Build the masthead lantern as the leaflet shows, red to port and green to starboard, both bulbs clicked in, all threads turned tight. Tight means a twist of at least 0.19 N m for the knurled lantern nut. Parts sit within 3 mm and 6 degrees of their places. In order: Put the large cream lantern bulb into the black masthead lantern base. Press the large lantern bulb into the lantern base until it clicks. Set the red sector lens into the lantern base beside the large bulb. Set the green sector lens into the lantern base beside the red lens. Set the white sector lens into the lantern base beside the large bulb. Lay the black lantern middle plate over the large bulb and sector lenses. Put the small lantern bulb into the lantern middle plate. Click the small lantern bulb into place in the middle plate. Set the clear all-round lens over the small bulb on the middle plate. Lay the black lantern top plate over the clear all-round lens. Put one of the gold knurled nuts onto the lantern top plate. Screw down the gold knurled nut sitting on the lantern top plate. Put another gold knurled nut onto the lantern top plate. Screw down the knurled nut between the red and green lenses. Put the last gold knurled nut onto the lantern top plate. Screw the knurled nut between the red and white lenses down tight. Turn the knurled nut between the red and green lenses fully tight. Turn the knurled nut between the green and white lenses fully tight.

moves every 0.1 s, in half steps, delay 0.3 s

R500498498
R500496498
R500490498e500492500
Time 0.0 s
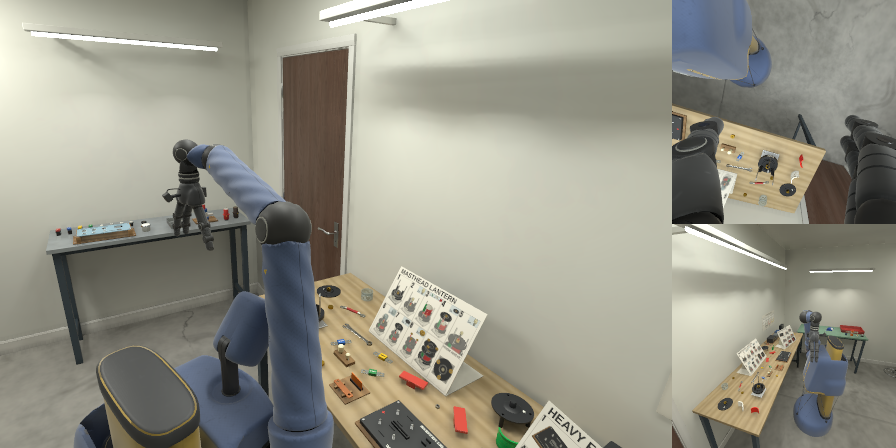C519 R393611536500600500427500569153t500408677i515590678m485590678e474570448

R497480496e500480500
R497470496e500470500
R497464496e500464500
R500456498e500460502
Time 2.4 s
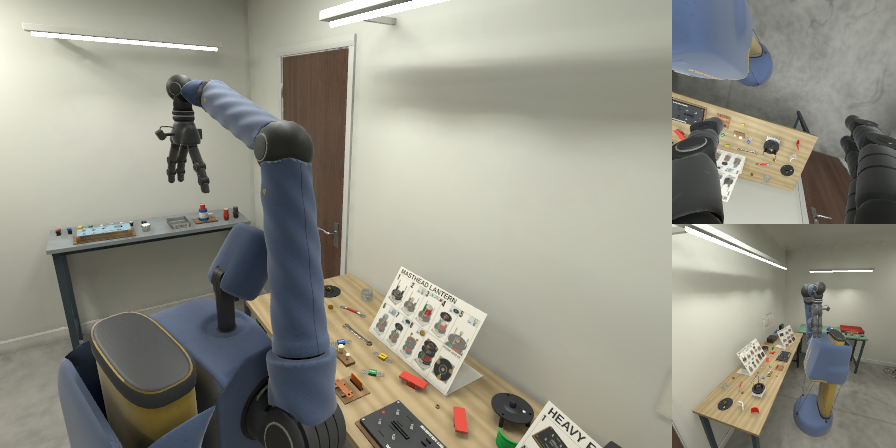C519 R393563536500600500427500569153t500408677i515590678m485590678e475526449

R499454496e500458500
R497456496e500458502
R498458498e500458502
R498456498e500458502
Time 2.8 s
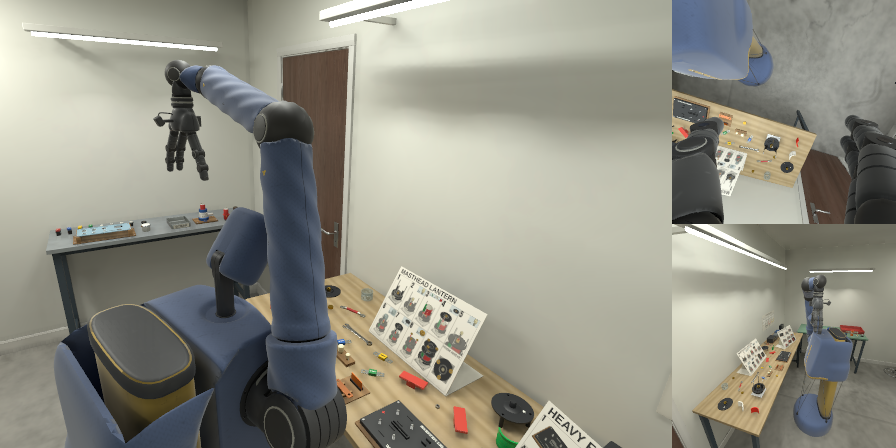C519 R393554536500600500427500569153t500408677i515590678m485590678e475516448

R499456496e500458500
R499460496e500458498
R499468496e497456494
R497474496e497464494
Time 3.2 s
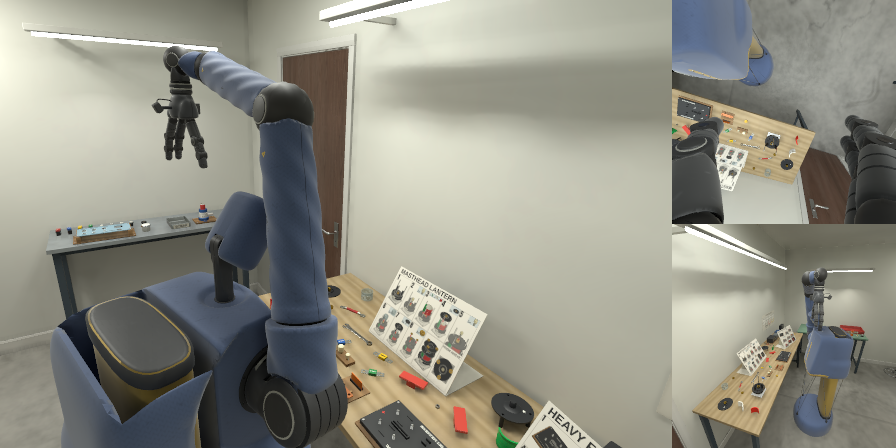C519 R393546536500600500427500569153t500408677i515590678m485590678e475508449

R497484496e498478498
R500492498
hold
hold
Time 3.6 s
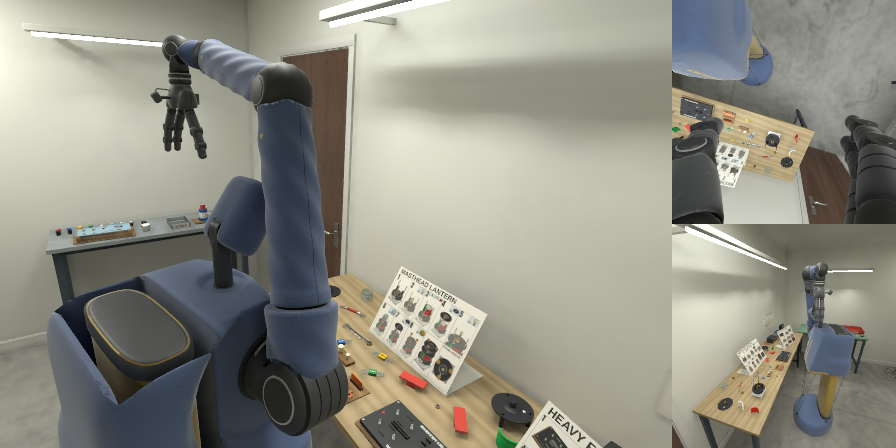C519 R392541536500600500427500569153t500408677i515590678m485590678e474500447

hold
hold
R497496496
R497492496
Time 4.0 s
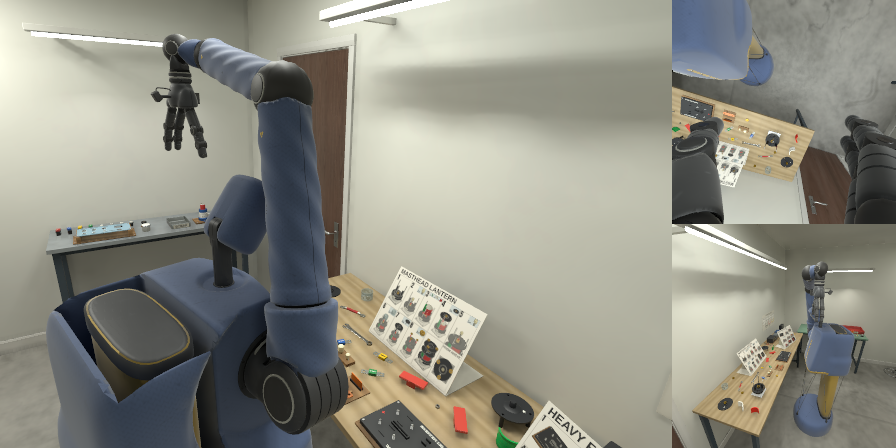C519 R393541536500600500427500569153t500408677i515590678m485590678e474500448

R497484496e500486500
R500474498e500474498
R499464496e500462498
R497460496e500460502
R497450496e501456504
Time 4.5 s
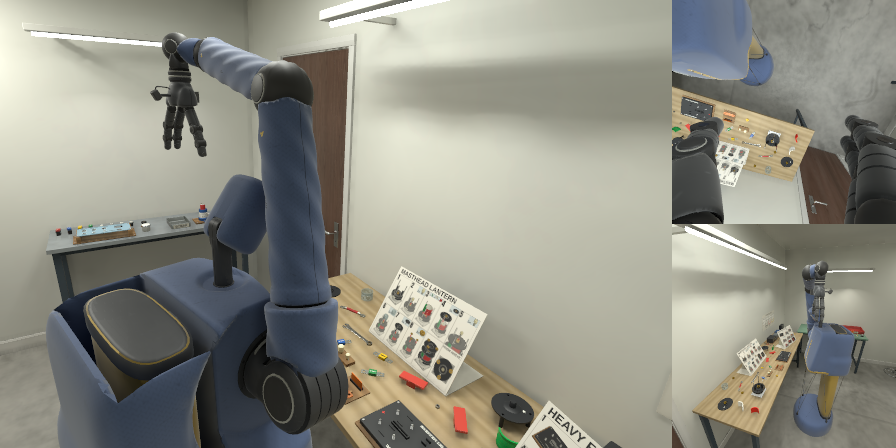C519 R393538536500600499427500569153t500408677i515590678m485590678e474498448

R498444498e503458506
R500444498e503458506
R499452496e503458504
R499456496e500456500
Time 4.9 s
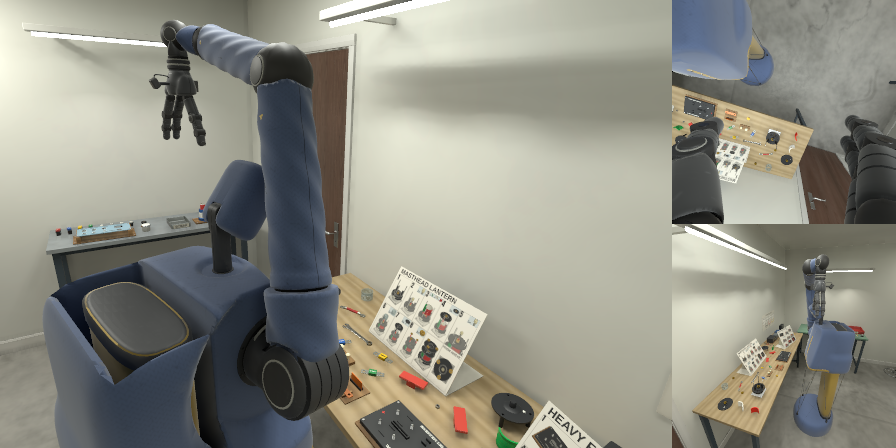C519 R393529536500600500427500569153t500408677i515590678m485590678e475489448

R497456496e500456500
R497454496e500456502
R497454496e500456502
R500456498e500456500
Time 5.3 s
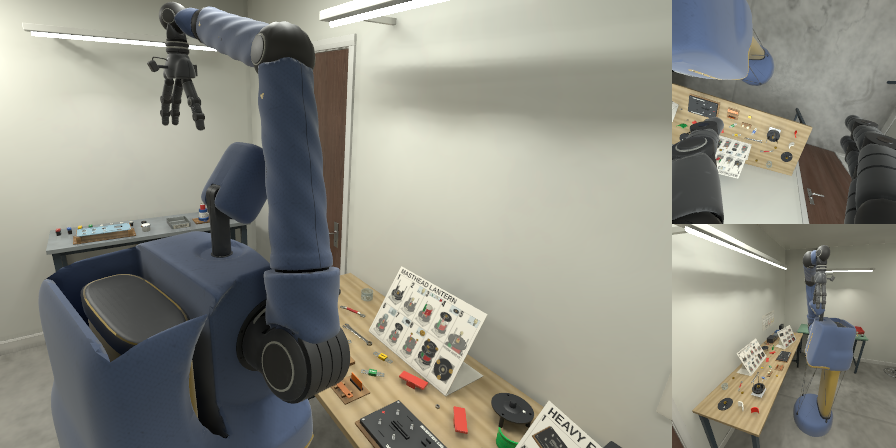C519 R393520536500600500427500569153t500408677i515590678m485590678e475480448

R500454498e500458502
R497456496e500458502
R497454496e500456502
R497456496e500456500
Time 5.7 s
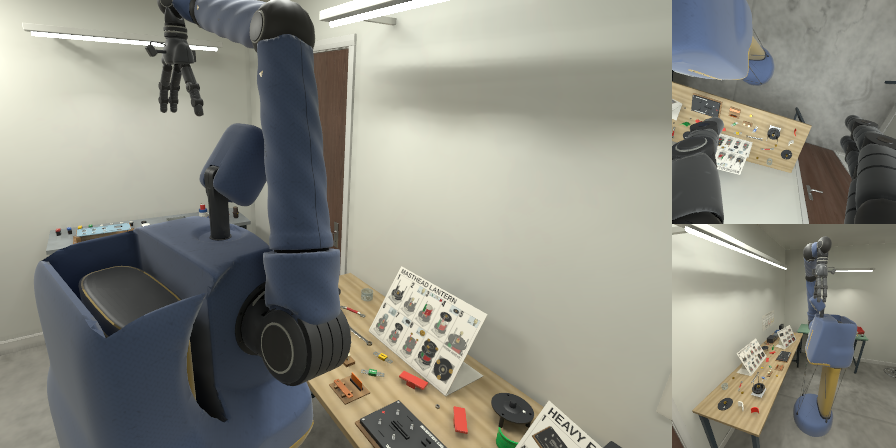C519 R393510536500600500427500569153t500408677i515590678m485590678e475471448

R499452496e502456502
R499456496e500456500
R499454496e500456500
R497454496e500458502
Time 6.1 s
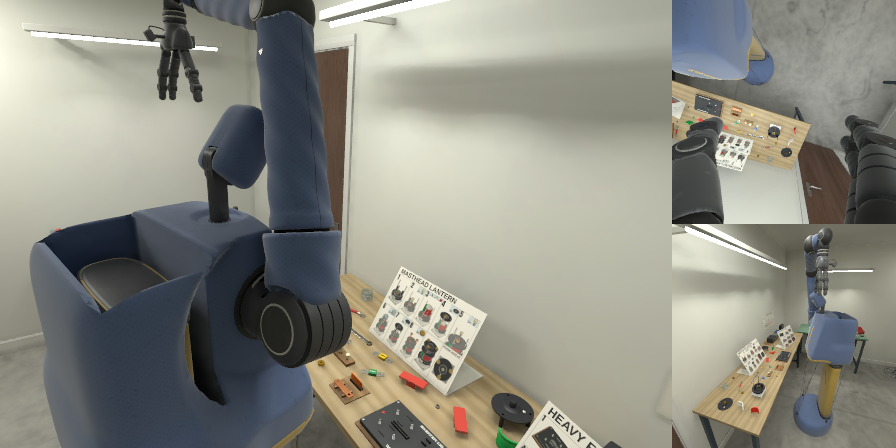C519 R393501536500600500427500569153t500408677i515590678m485590678e475462449

R497452496e500458502
R500456498e500458502
R500458498e500458500
R497458496e500458500
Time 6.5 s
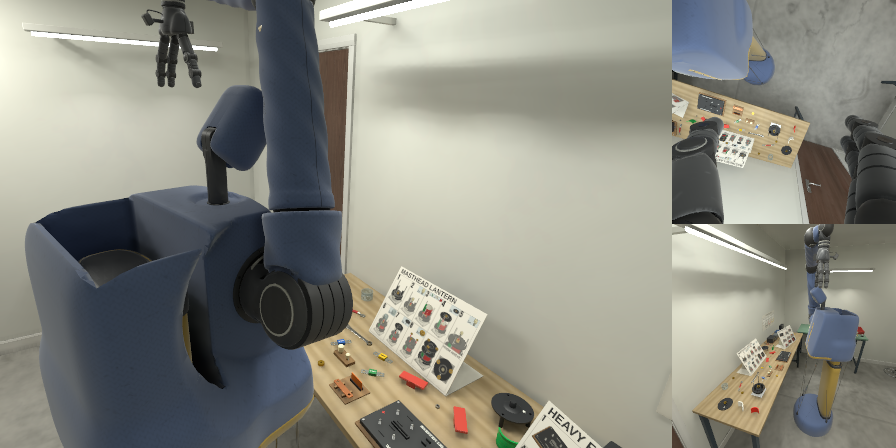C519 R393492536500600500427500569153t500408677i515590678m485590678e475453449

R497458496e500458500
R497456496e500458502
R499456496e500458502
R499456496e500456500
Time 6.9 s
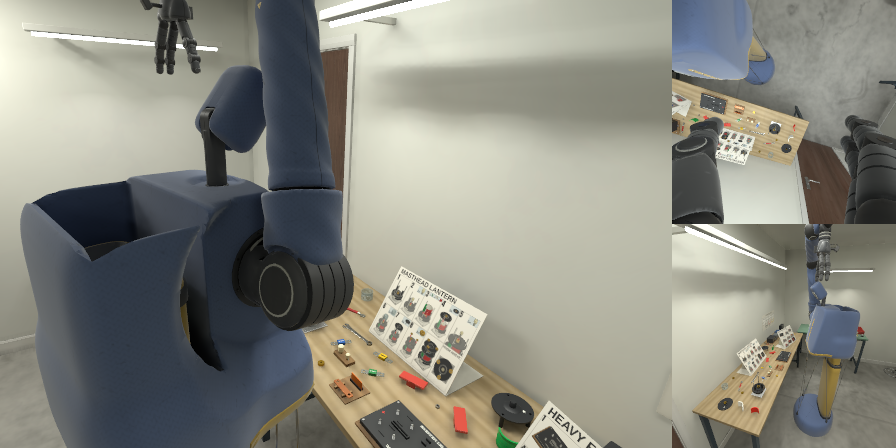C519 R393483536500600500427500569153t500408677i515590678m485590678e475444448

R499460496e500456498
R497466496e497456494
R497476496e497466496
R497484496e500482498
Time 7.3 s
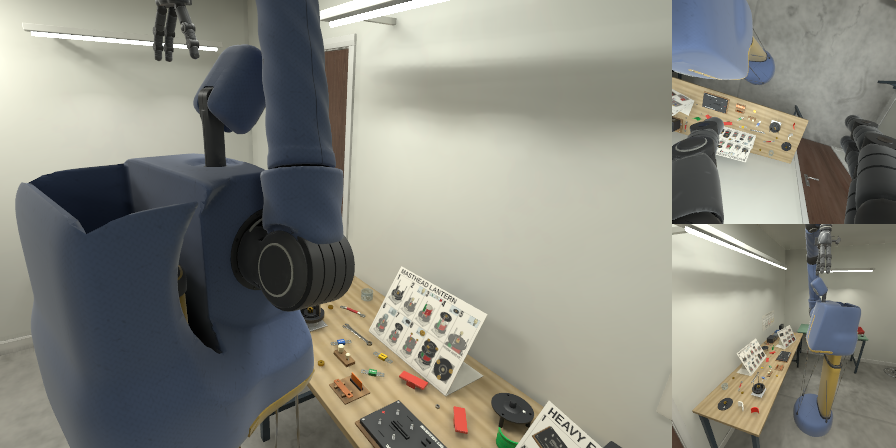C519 R393475536500600500427500569153t500408677i515590678m485590678e475435448

Re500496502
hold
hold
B500502502
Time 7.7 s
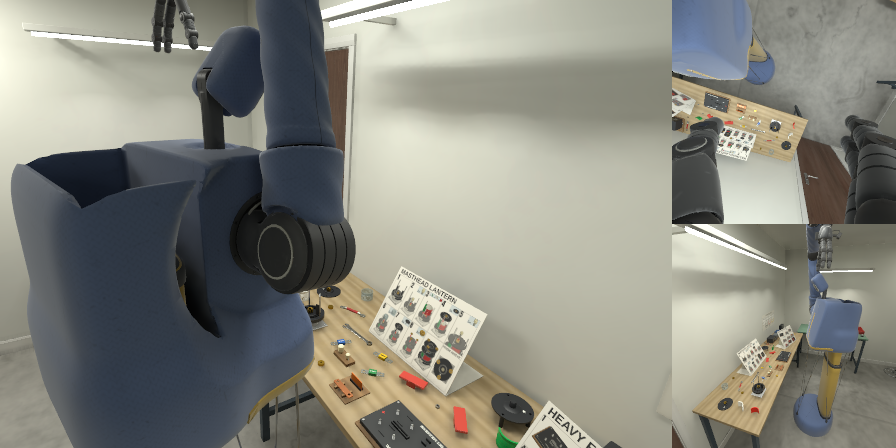C519 R393471536500600500427501569153t500408677i515590678m485590678e474430447

B502508508
B504518518
R493500503 B507530530
B508540540
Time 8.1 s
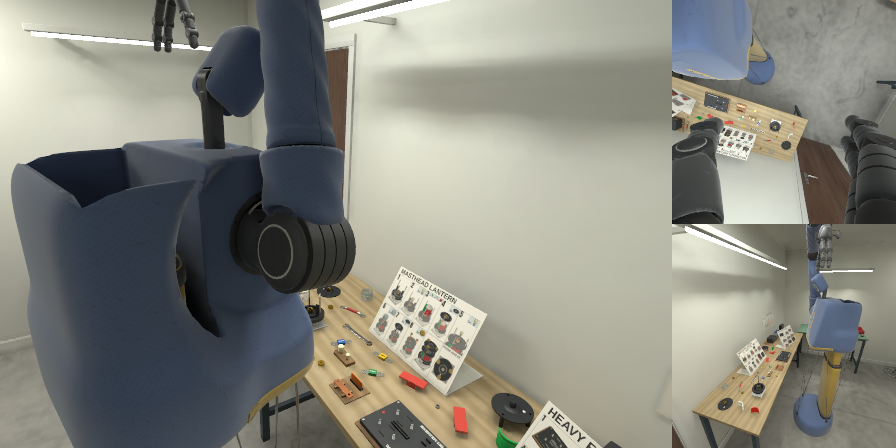C519 R392470536500600500427500568153t500408677i515590678m485590678e473430449

B509548548
B510554554
B511558558
B511560560
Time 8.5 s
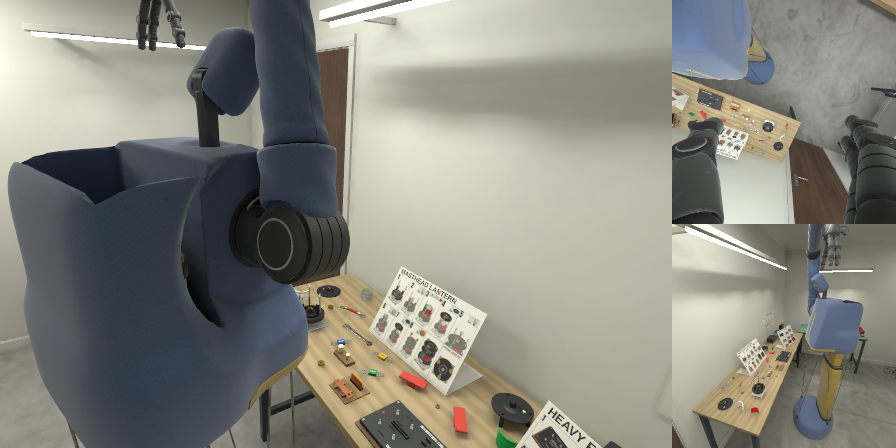C519 R375470542500600500421500561153t500408677i515590678m485590678e460431467

B511559559
B511556556
B510549549
B508542541
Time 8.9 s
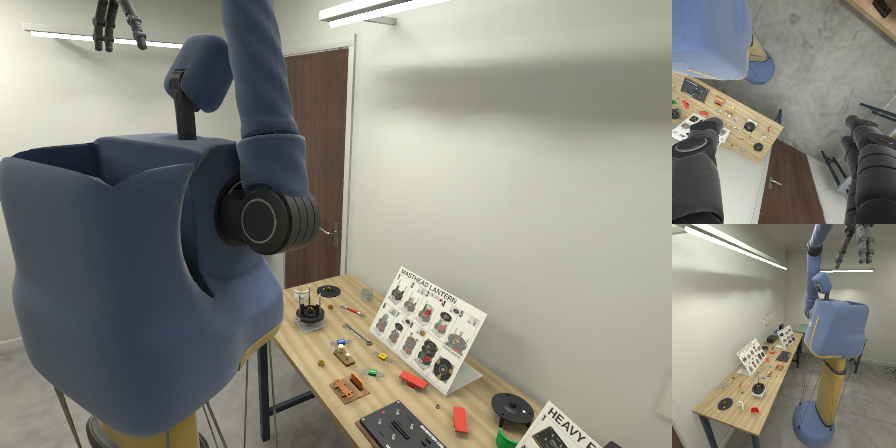C519 R340471550500600500412501547153t500408677i515590678m485590678e438430488

B506532532
B505521522
B502510510
hold
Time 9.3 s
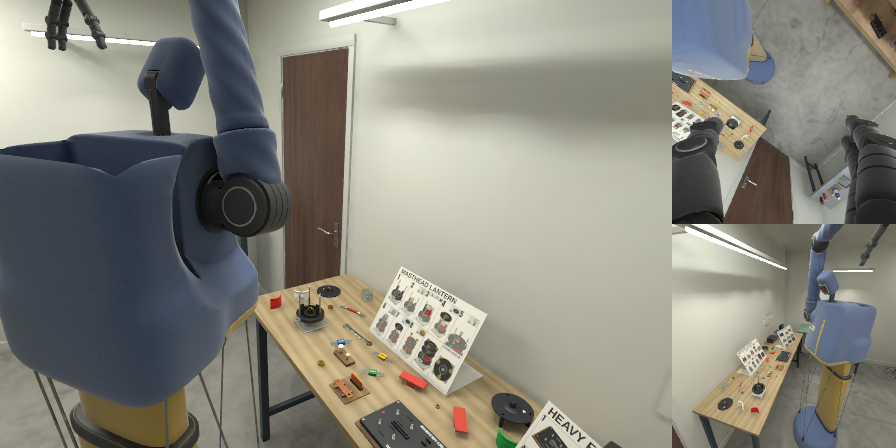C519 R310471553501600499406501535153t500408677i515590678m485590678e420430502

hold
hold
hold
hold
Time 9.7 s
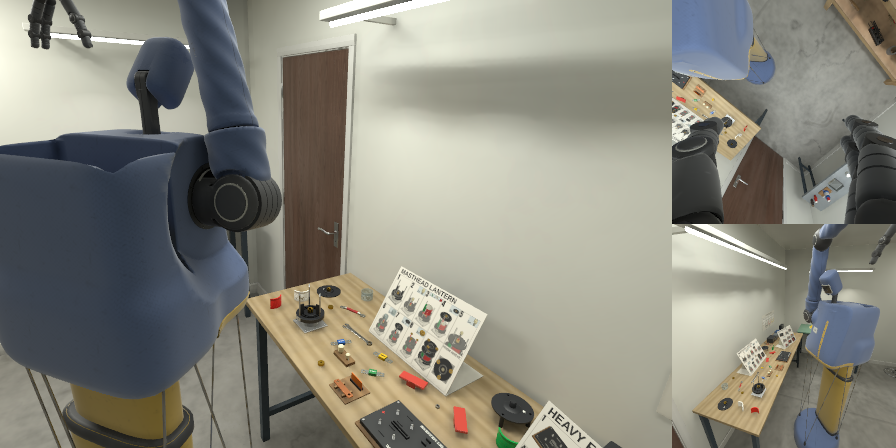C519 R306470551500600500405500532153t500408677i515590678m485590678e418430504

hold
hold
hold
hold
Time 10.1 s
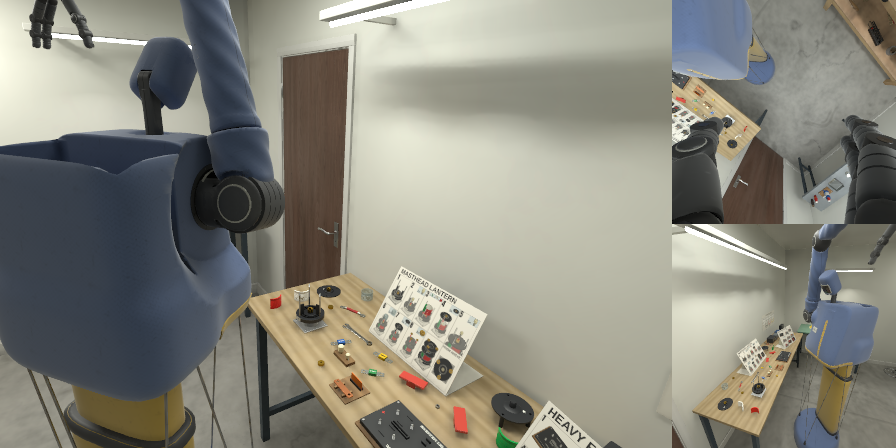C519 R306471552500600500405501532153t500408677i515590678m485590678e417430505

hold
R512508500495506495500t500507500i500493500m500493500
R523520504490512488500t500512500i500488500m500488500e514506530
R536534509483518483500t500511500i500489500m500489500
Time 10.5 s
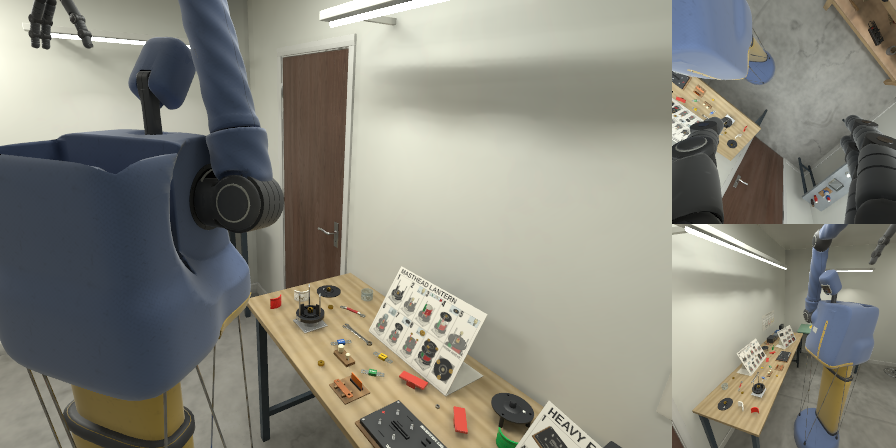C519 R306470551500600500405500532153t500408677i515590678m485590678e417430505

R547544510476522480500t500509499i500490499m500490499
R559552509467528478500t500507499i500489499m500489499
R567560512461534477500t500506500i500496500m500496500e563542620
R571564511455538478500t500506500i500496500m500496500e576544614
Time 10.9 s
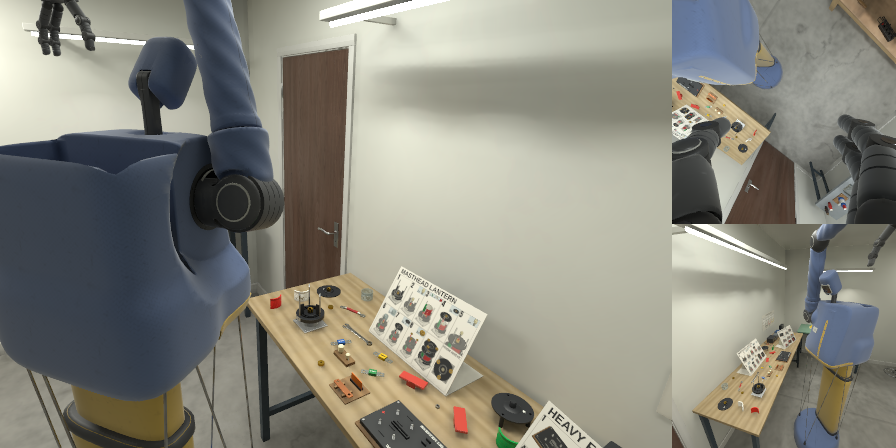C519 R312476553509599490410512541135t500420677i515578679m485578679e422433515

R575568508453540478500t500505502i500492501m500492501e584546602
R578574506456542480500t500498500i500498500m500498500e595546594
R581580507458546481500t500501500i500499500m500499500e604552588
R583582509465548484500t500515501i500489501m500489501e618562590
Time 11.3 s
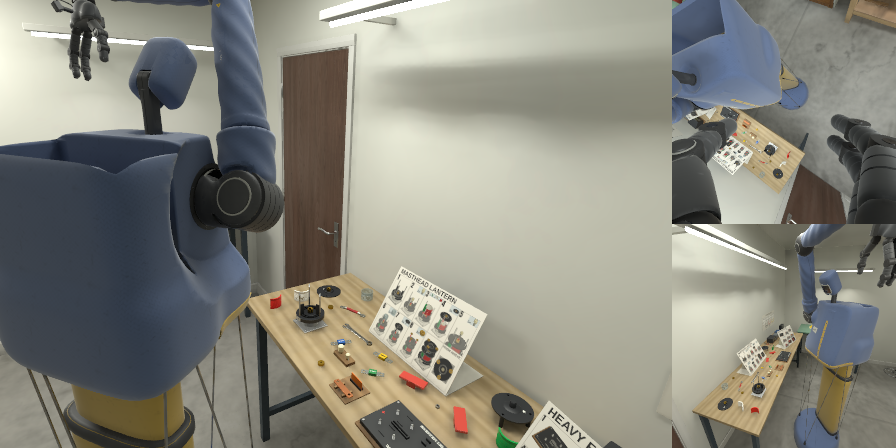C519 R326488555517589459425539554120t500428677i515570678m485570678e437441538

R585586511471548485500t500501500i500501500m500501500e632574587
R587588510477548488500t500498499e643582579
R589594510482552489500e656596571
R587598508488552492500t500498499e665606555
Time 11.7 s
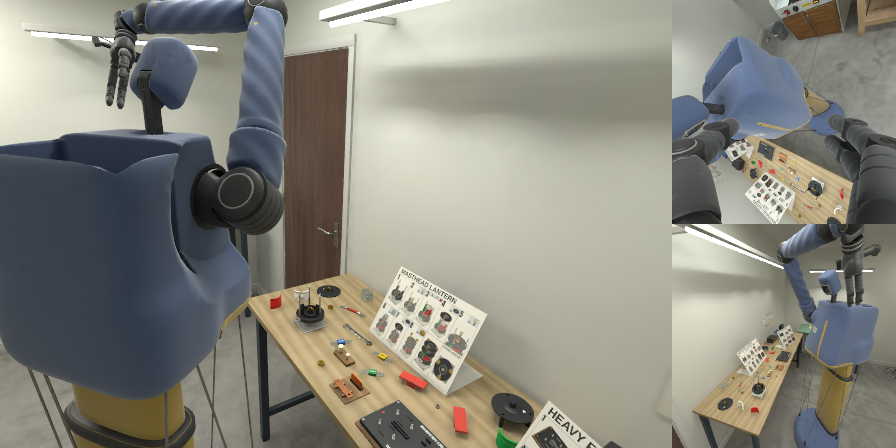C519 R343505556509571430451564559104t500436678i515562679m485562679e461454557

R585600507495552493500e667608536
R583600507497550493500
R581600507499550494500
R579604508503548493500
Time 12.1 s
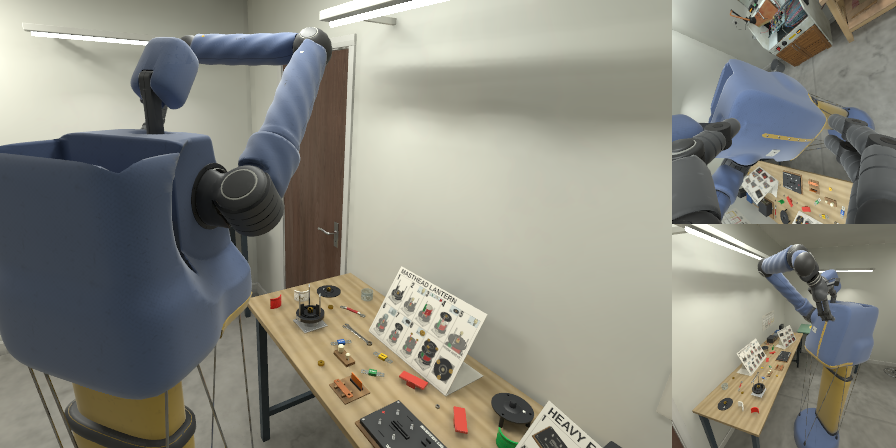C519 R361526558486562422479575563115t500430677i515568678m485568678e495477569

R577602510504546491500
R576598512506542489500
R576600516508540488500
R578598516510536488500
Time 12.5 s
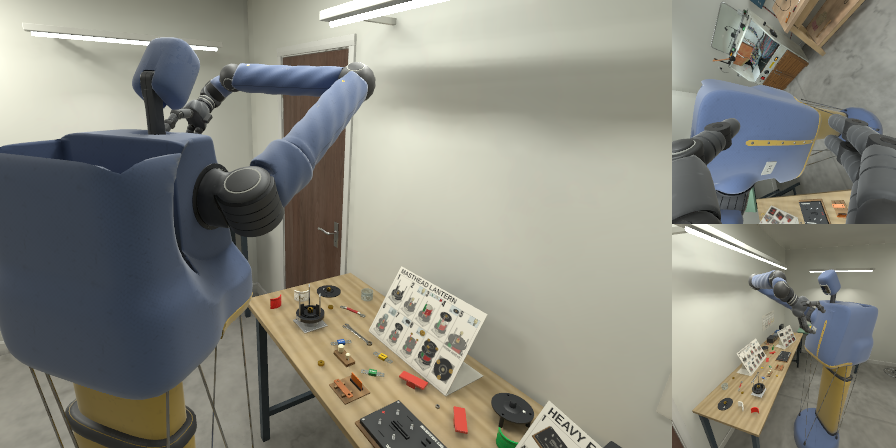C519 R378547560463562431505576565115t500430677i515568678m485568678e525495565

R581596518510532486500
R581594519511530484500
R581594519513528481500e554498439
R579594520512526479500e545496445
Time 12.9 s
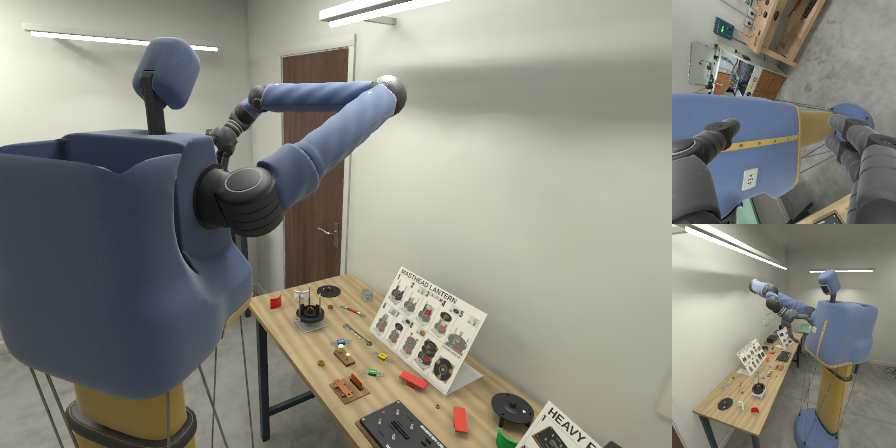C519 R395569564450568446529572563115t500430677i515568678m485568678e544502553

R581594519512524479500e540502452
R579594522512524479500e533508459
R579594522512522477500e531510468
R578596524512522477500e524514475
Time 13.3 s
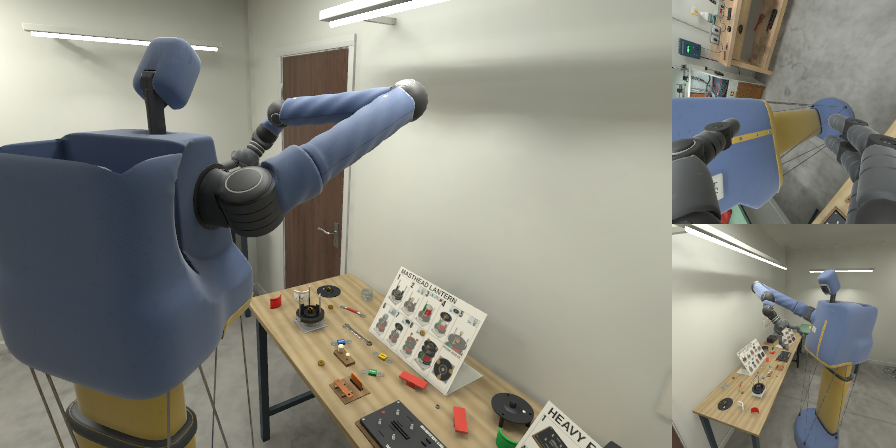C519 R412589568450577462550562560115t500430677i515568678m485568678e554503542

R575596523512522477500e521514480
R574596525512522477500
R574596525512520475500
R576596525512520475500
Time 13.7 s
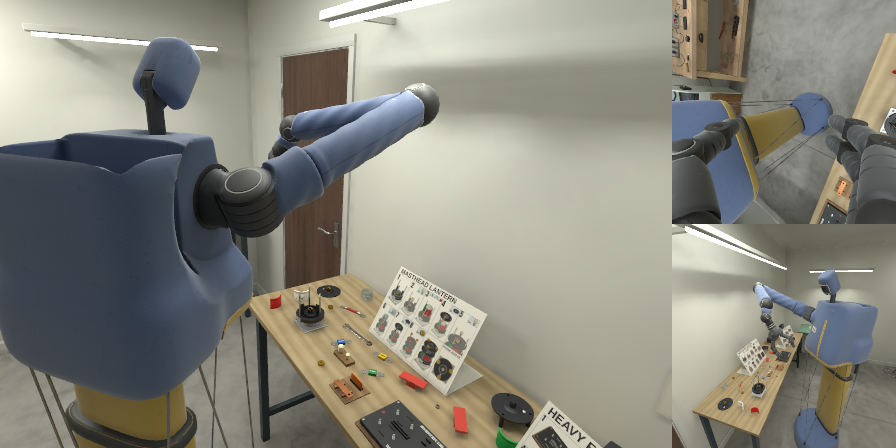C519 R430610574456586475567550555115t500430677i515568678m485568678e560506537

R576596526512520475500e511526502
R570588524510520478500e507524505
R561576521508516480500e502526510
R546558516507512484500e503522507
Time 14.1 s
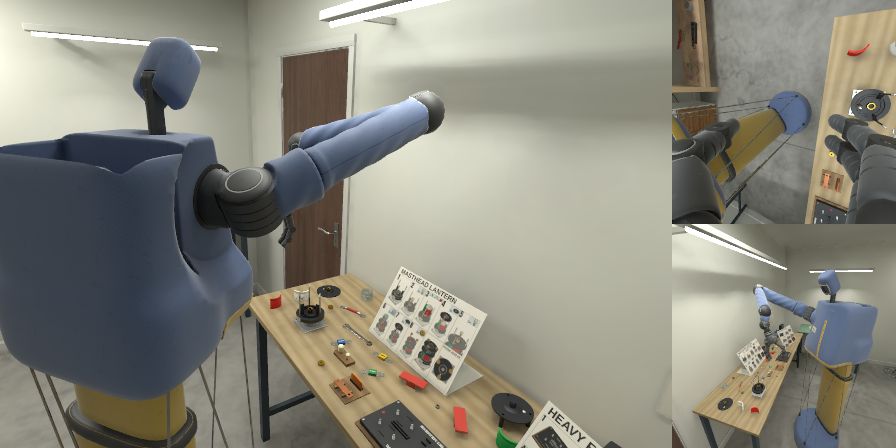C519 R447630579467594488581535547115t500430677i515568678m485568678e563512536

R533544512506510487500
R518526507
R505510503
R498498500502500498500
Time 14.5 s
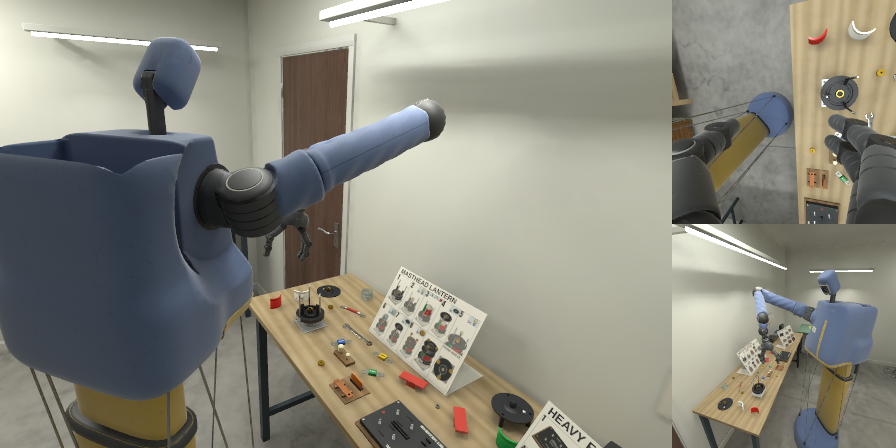C519 R460646583477597495589523539115t500430677i515568678m485568678e564516538

hold
hold
hold
hold
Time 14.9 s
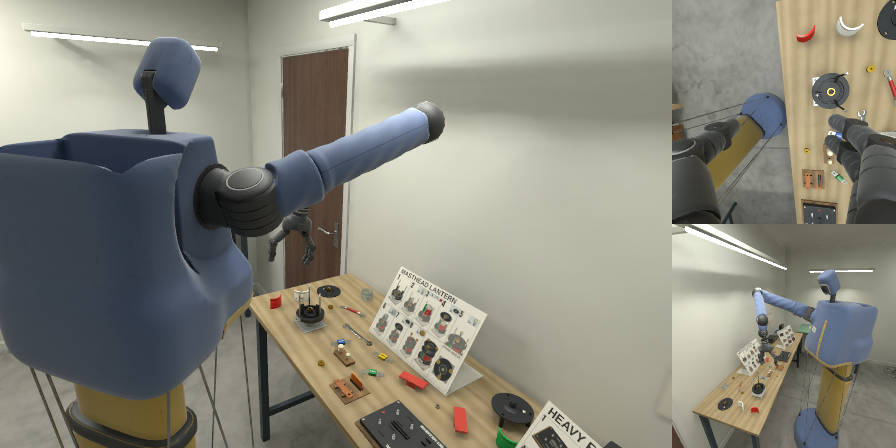C519 R462648584480598496590520538115t500430677i515568678m485568678e563517539

R494496499
hold
R494496499
hold
hold
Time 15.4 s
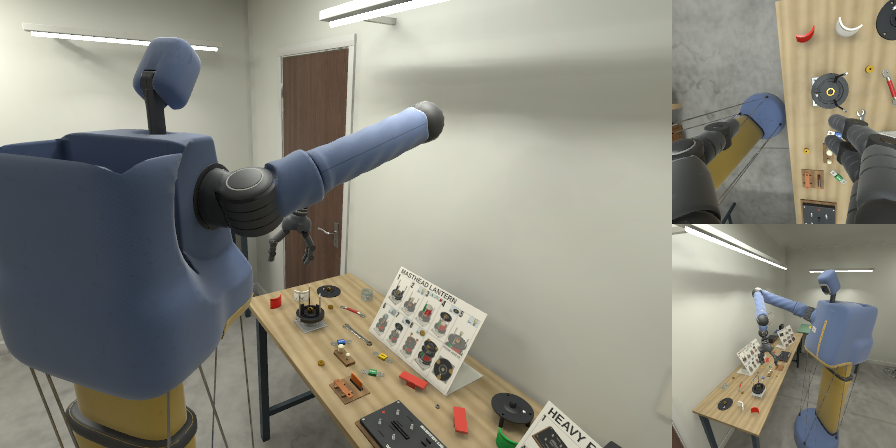C519 R461648584480598496591520538115t500430677i515568678m485568678e563516539

R505506495500500498500t500505500i500498500m500498500
R515516491501500496500t500513500i500490500m500490500
R526530487502500489500t500513500i500489500m500489500
R537540483503500483500i500489500m500489500
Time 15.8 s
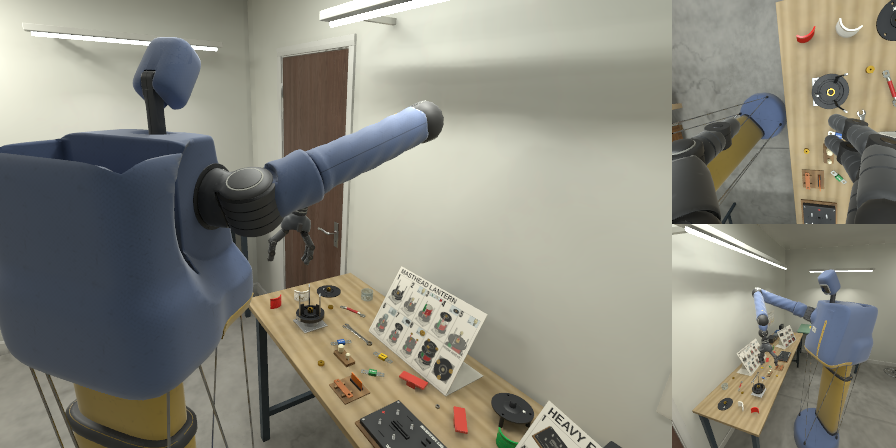C519 R462649584481598496591519538114t500431677i515568678m485568678e563517539

R549554477504500479500i500489500m500489500
R558564471505500475500t500503500i500489500m500489500e512554510
R568574463504500479500t500505500i500488500m500488500e531572490
R574578458t500507500i500488500m500488500e546572461
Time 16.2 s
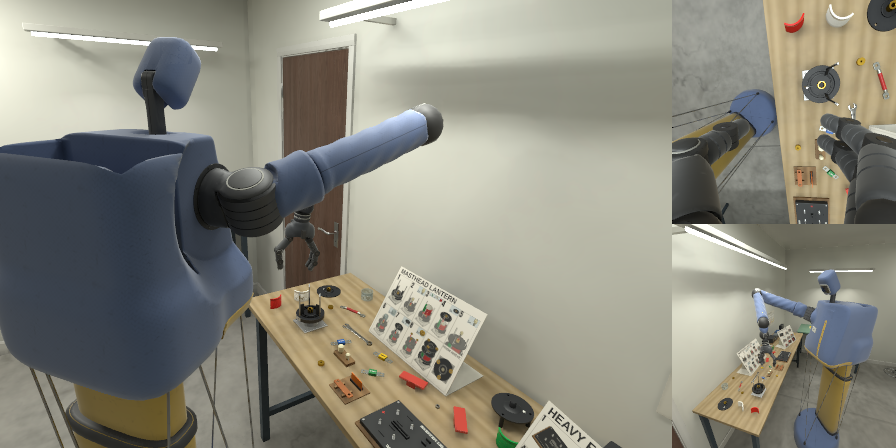C519 R470657581490600498592510538089t500444677i515554678m485554678e563520541

R577578453501500496500t500511500i500488500m500488500
R574576448t500512500i500488500m500488500
R571574442t500512500i500494500m500494500
R566572439t500512500i500495500m500495500
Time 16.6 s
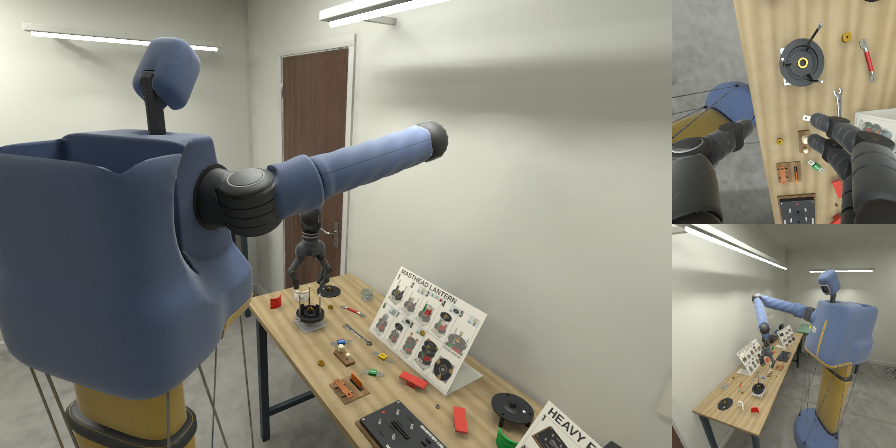C519 R485674573499600500592501538067t500451677i515540678m485540678e571533535

R562566438502502498500t500510498i500491498m500491498e553574403
R556562439t500502500i500498500m500498500e548576399
R550554442502500498500t500501500e543578394
R545548449504500497500
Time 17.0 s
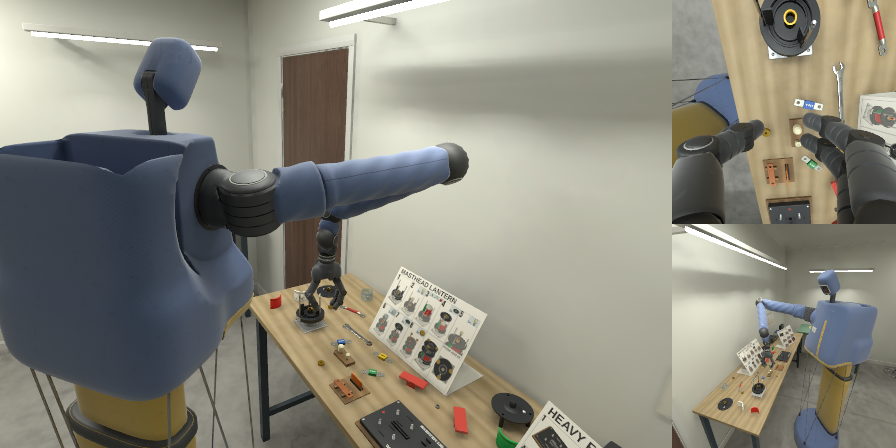C519 R500689561500600500593500538043t500466676i515531678m485531678e582547518

R539540456503500493500e528572409
R528530466502500491500e518556436
R520522474502500491500
R511514484502500491500
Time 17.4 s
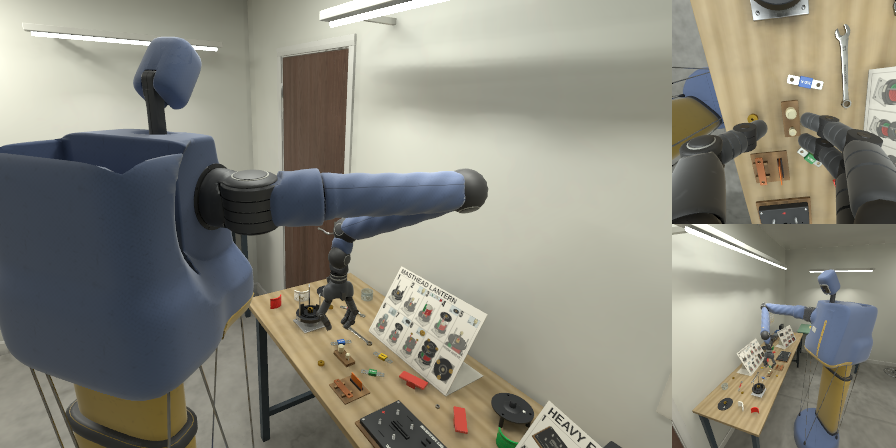C519 R510700550501600502593498538042t500467676i515531678m485531678e589561499

R504506489501500494500
hold
R498498498
R498498498
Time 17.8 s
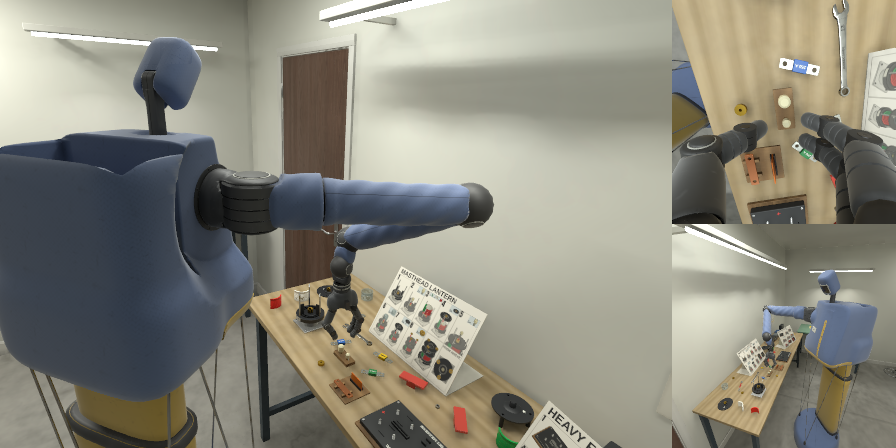C519 R513704546507600503592493538042t500467676i515531678m485531678e589566496

hold
hold
R493504505
R490512514
R488524523
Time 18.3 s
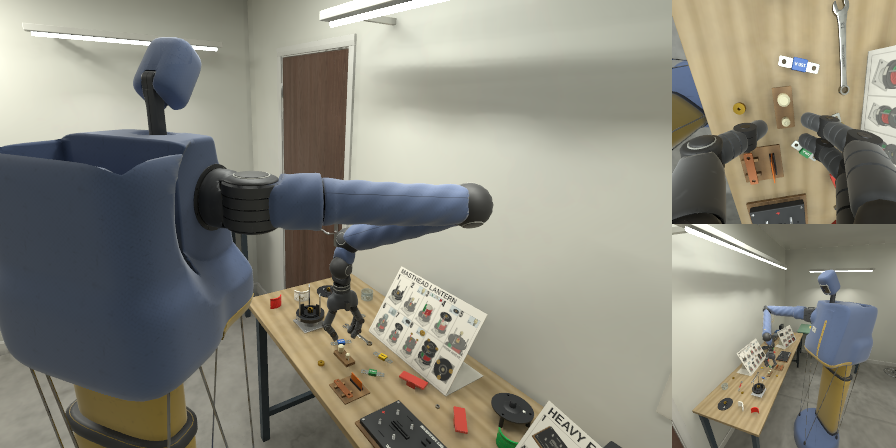C519 R514704546507600503592493538042t500467676i515531678m485531678e589566495

R489534528
R490542522
R492546514502500500500
R494540503
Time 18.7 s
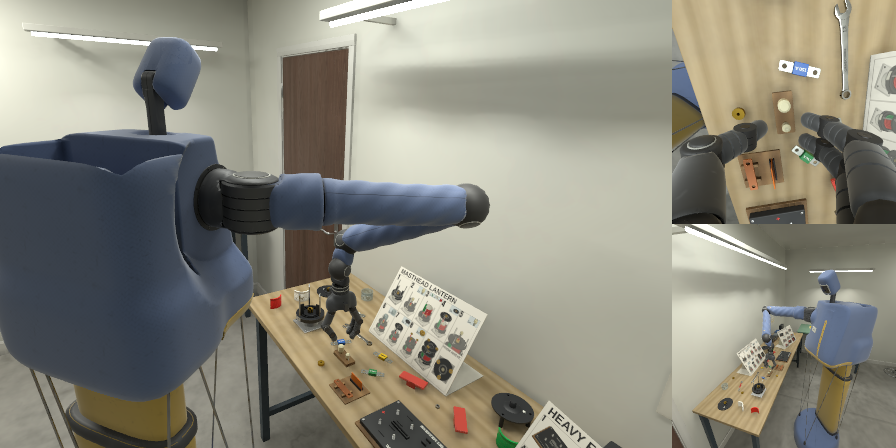C519 R512708549507600502592493538042t500467676i515531678m485531678e588569502

R496532499e496516503
R498524498
R498518500
R498510498
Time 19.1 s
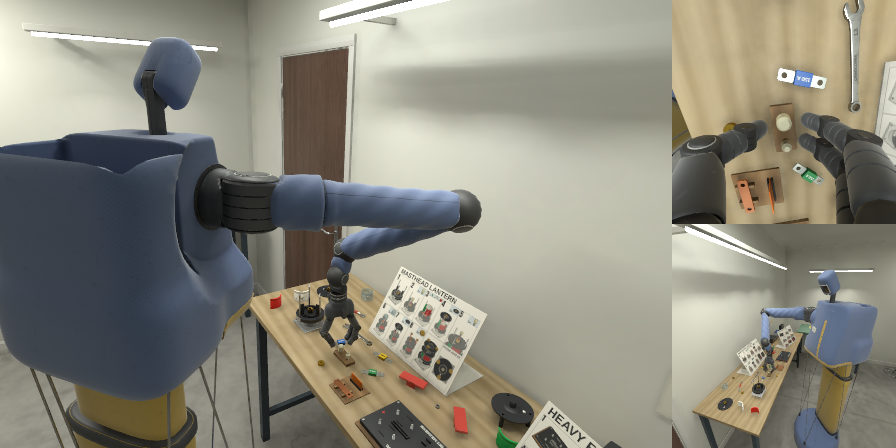C519 R511717552507600503592492538042t500467676i515531678m485531678e586574506

hold
hold
Rt500503501i500495500m500495500
Rt500504501i500494500m500494500
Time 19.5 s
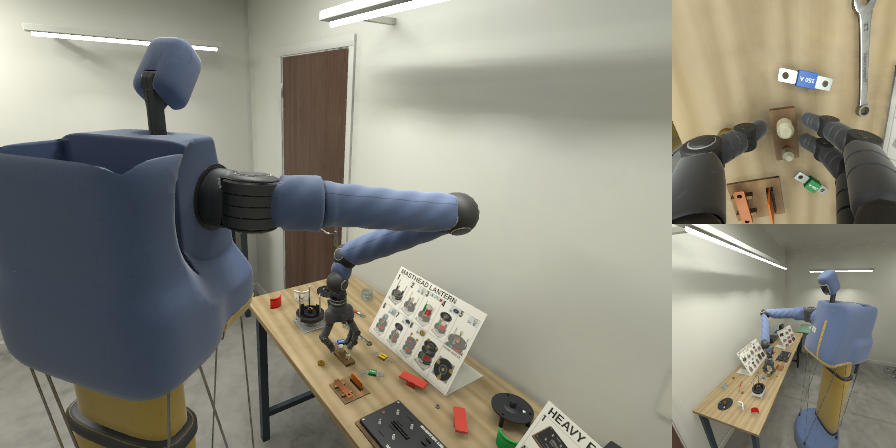C519 R511721552507600503592492538042t500467676i515531678m485531678e586575506

Rt500505500i500494500m500494500
Rt500506500i500494500m500494500
Rt500506500i500494500m500494500
Rt500506500i500494500m500494500
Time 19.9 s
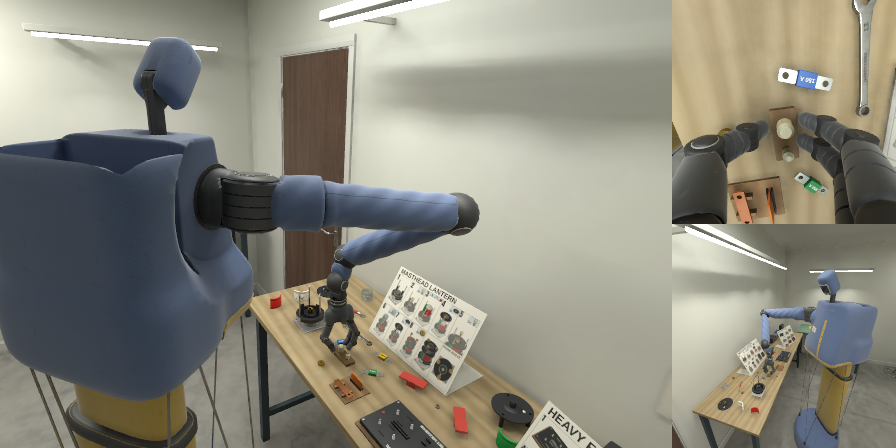C519 R511721552507600503592492538033t500471677i515526678m485526678e586575506

Rt500506500i500494500m500494500
Rt500506500i500494500m500494500
Rt500506500i500494500m500494500
Rt500503500i500494500m500498500
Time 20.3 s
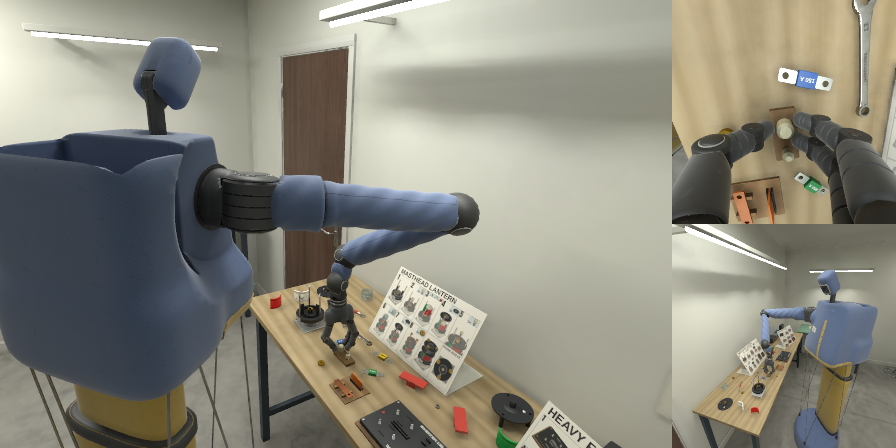C519 R511721552507600503592492538019t500478677i515519678m485519678e586575506

Rt500503499i500498499m500497499
Rt500507497i500496498m500495498
Rt500510496i500494497m500492497
Rt500508497i500495498m500494498
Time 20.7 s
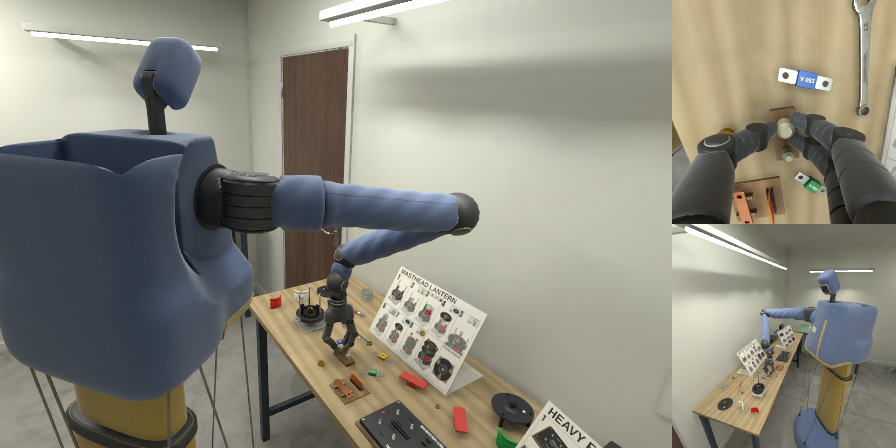C519 R511721552507600503592492538013t500481678i515515679m485517679e586575506

hold
Ri500495498
R498496498
R498488498
R498480498
R496472499
R496468499
